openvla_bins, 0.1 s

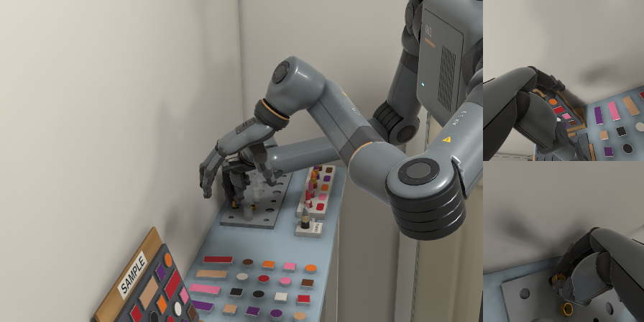R -15 96 1686, 4 91 41, -46 -35 82, 8, tips 17 35 123, 25 60 125, 6 58 124, -13 40 61. L -3 39 1222, 4 91 42, 100 -6 3, 96, tips 17 13 122, 29 -106 123, 6 -107 125, -18 -107 121. Base. Camera 821, -4 -91 -42

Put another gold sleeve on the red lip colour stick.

144 121 123 128 128 128 0 128 128 128 128 128 128 128 128 128 128 128 128 128 128 128 128 128 128 255 128 128 128 128 128 128 128 128 128 128 128 128 128 128 128
